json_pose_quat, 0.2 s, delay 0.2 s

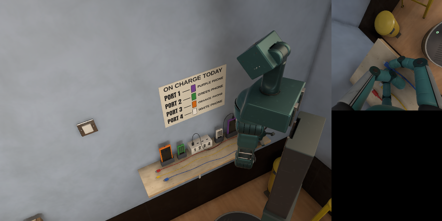R 118 -463 11, -17 -39 -90, 34 84 -43, 23, tips 0 30 106, 12 7 137, -13 8 137. Base. Camera -116 713 1285, 51 -57 -65, -81 -58 -12
{"arm": {"position": [0.118, -0.463, 0.011], "rotation": [0.044, -0.188, -0.958, 0.214], "gripper": 0.023, "thumb": [0.000, 0.030, 0.106], "index": [0.012, 0.007, 0.137], "middle": [-0.013, 0.008, 0.137]}, "base": [0.000, 0.000, 0.000]}

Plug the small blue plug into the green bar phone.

{"arm": {"position": [0.125, -0.446, 0.082], "rotation": [0.019, -0.212, -0.952, 0.221], "gripper": 0.008, "index": [0.003, 0.001, 0.130], "middle": [-0.003, 0.002, 0.129]}}
